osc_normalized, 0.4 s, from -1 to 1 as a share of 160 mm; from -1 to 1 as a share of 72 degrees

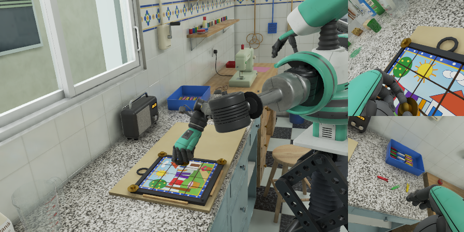R 295 -280 332, 0 0 -100, 100 0 0, 96, tips 15 -12 123, 21 106 124, 4 106 125, -13 107 122, -28 104 102. L 358 409 55, 1 -1 -100, -9 -100 1, 5, tips 18 -32 106, 18 -60 108, 7 -45 63, -10 -42 56, -22 -42 51. Base. Camera -341 1153 638, 66 -67 -36, -73 -68 -8

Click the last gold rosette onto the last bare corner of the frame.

[0.000, 0.000, 0.000, 0.000, 0.000, 0.000, -1.00, 0.000, 0.000, 0.000, 0.000, 0.000, 0.000, 0.000, 0.000, 0.000, 0.000, 0.000, 0.000, 0.000, 0.000, 0.000, -0.578, 0.371, -0.003, 0.002, 0.000, 0.120, 1.00, 0.000, 0.000, 0.000, 0.000, 0.000, 0.000, 0.000, 0.000, 0.000, 0.000, 0.000, 0.000, 0.000, 0.000, 0.000, 0.000, 0.000, 0.000]
